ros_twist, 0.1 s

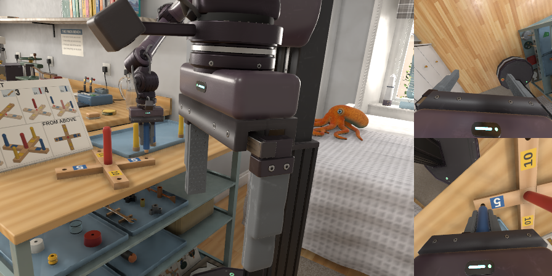R 258 -296 88, 0 0 -100, 100 -2 0, 22. L 375 520 284, 0 1 -100, 0 -100 -1, 110. Base. Camera 487 731 419, -39 -87 -29, -92 39 6

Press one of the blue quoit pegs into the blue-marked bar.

right_twist: {linear: {x: 0.000, y: -0.001, z: -0.016}, angular: {x: 0.00, y: 0.00, z: 0.00}}
right_gripper: {position: 0.000}
left_twist: {linear: {x: 0.000, y: 0.000, z: 0.000}, angular: {x: 0.00, y: 0.00, z: 0.00}}
left_gripper: {position: 0.110}
cmd_vel: {linear: {x: 0.000, y: 0.000}, angular: {z: 0.00}}
